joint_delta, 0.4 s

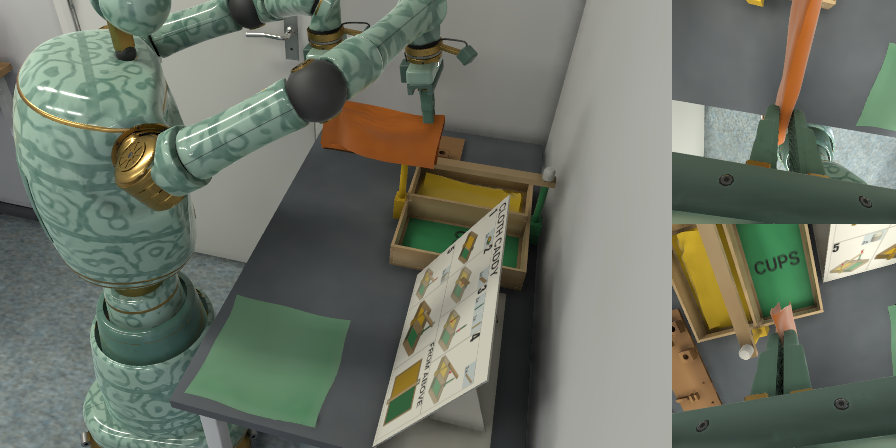R joints 134 24 -117 65 -103 110 -141, 616 -227 346, 13 -11 -99, -64 -76 0, 3. L joints 114 -7 -71 71 145 -135 91, 463 -99 345, 7 -6 -100, -65 -76 0, 11. Torso joints 268. Base. Camera 59 -1107 971, 28 69 -66, 93 -38 0

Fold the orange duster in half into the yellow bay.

R500498500498500500500503 L499502500501501500500495 B531503500
